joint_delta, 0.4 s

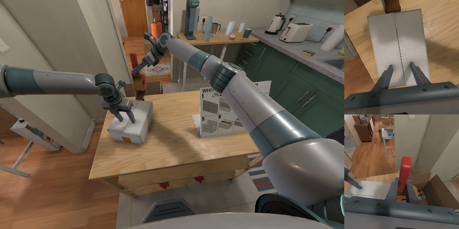R joints 83 8 -71 51 106 -58 -38, 831 114 282, 20 76 -61, 95 -30 -7, 22. L joints 101 38 -115 112 84 -65 -123, 592 179 118, 13 -4 -99, -30 -96 0, 61. Torso joints 740. Base. Head -8 48. Camera 135 -10 643, 66 -9 -75, -14 -99 0

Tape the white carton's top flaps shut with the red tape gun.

R518523494577473513548478 L494500497498494505501501 B500500500 E501500
